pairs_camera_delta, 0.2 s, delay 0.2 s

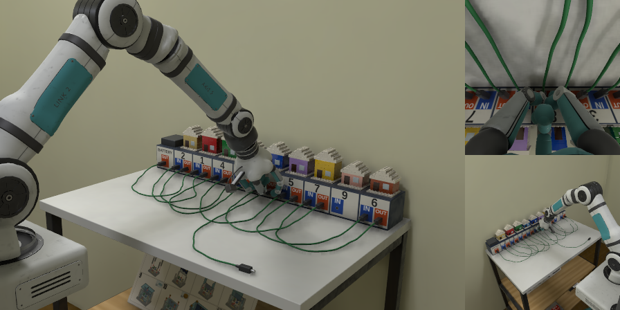R 85 98 1435, 32 71 63, -2 -66 75, 23, tips 0 14 125, -15 8 106, 11 16 144, 16 -19 80, -21 -8 145. Base. Camera 504, 2 -96 -27

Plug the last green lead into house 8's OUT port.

position x=+0 y=+0 z=+0 grip=+6 thumb thumb_x=+0 thumb_y=+14 thumb_z=-25 index index_x=-5 index_y=-1 index_z=-13 middle middle_x=+1 middle_y=-3 middle_z=+2 ring ring_x=-3 ring_y=+2 ring_z=+12 little little_x=+7 little_y=+1 little_z=+2 | base forward=+0 left=+0 turn_left=+0.0
